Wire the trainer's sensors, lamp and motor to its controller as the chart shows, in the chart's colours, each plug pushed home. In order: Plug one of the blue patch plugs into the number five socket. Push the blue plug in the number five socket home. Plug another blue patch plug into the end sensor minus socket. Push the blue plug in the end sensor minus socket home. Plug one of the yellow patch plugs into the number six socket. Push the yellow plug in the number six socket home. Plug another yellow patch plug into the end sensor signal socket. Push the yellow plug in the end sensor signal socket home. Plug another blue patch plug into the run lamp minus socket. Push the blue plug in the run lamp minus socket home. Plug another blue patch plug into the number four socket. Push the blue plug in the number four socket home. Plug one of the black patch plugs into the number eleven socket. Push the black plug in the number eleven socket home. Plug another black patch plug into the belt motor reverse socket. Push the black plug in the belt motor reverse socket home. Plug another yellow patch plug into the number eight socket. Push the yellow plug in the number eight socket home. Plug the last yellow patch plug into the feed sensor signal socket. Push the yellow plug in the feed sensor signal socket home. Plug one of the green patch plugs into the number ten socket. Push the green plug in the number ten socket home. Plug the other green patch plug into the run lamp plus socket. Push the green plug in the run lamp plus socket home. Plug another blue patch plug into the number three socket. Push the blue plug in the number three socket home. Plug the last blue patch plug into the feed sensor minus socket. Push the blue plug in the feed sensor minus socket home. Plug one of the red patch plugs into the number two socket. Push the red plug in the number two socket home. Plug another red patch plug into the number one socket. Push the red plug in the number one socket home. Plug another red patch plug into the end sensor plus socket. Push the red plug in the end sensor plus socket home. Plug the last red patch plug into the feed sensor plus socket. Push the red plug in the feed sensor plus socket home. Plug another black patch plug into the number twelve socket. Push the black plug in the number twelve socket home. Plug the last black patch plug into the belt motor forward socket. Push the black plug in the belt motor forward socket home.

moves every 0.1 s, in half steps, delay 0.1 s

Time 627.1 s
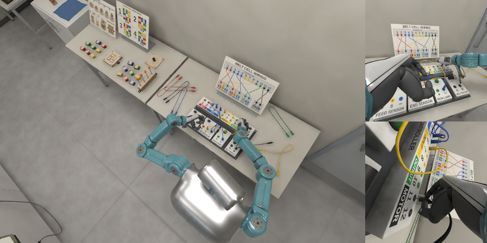C565 R575870400568569526467497594001t517535606i518557608m506545563e582821301 L494830385558571461444500417009t518470606i518436608m506456574e399827343

hold
R500502500
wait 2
R500504500
R500506498
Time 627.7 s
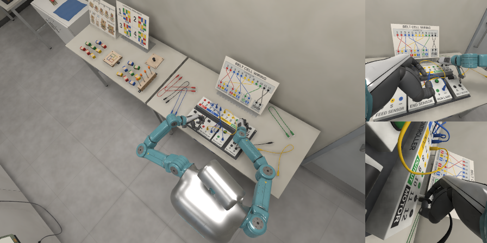C565 R575870400568568526467497594001t517535606i518557608m506545563e582822301 L494830384558571461444500417009t518470606i518436608m506456574e399827343

R500508498
R502510498t501506497i501494496
R502510500t502507497i502493496
R502510500t502508497i502492496
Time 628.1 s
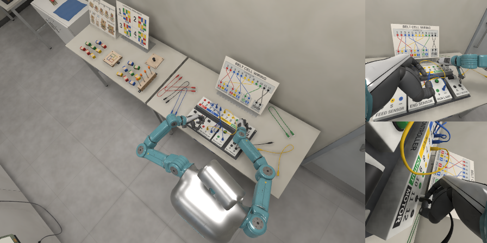C565 R575871400568568526467497594001t517535606i518557608m506545563e582822301 L494830384558571461444500417009t518470606i518436608m506456574e399827343

Rt502509496i502491495
Ri501490494
hold
hold
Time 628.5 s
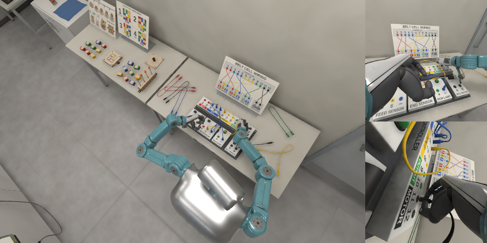C565 R575872400568569526467497594001t517535606i518557608m506545563e581823301 L494830384558571461444500417009t518470606i518436608m506456574e399827343

hold
hold
Rt501506498i501494497
Rt500501500i500499500
Rt500499500i500501500
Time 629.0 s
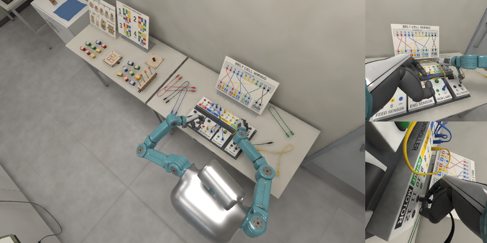C565 R575872400568569526467497594001t517535606i518557608m506545563e581822301 L494830384558571461444500417009t518470606i518436608m506456574e399827343

Rt500498500i500502500
Rt501497500i500502500
Rt500497500i499502499
Ri499502500
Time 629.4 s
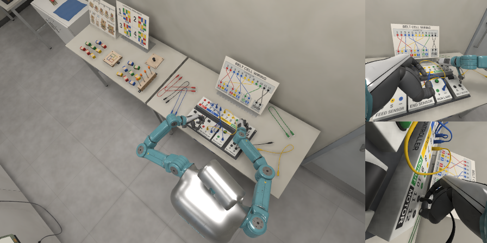C565 R575873400568569526467497594004t517533606i518559608m506545563e581823301 L494830385558571461444500417009t518470606i518436608m506456574e399827343

Ri500503500m500500502
R500494500500500496500m500499505
R500478500502498486500t501500501i500501500m500498507
R498470502505496478500m500499507
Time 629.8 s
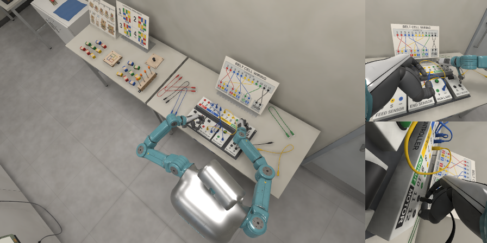C565 R576872400569568526467497594007t517531606i518562608m506545565e581823301 L494830385558571461444500417009t518470606i518436608m506456574e399827343

R500476502505496474500m500500506e494502501
R500486500505498476500m500500502e490512499
Rm500500502
hold
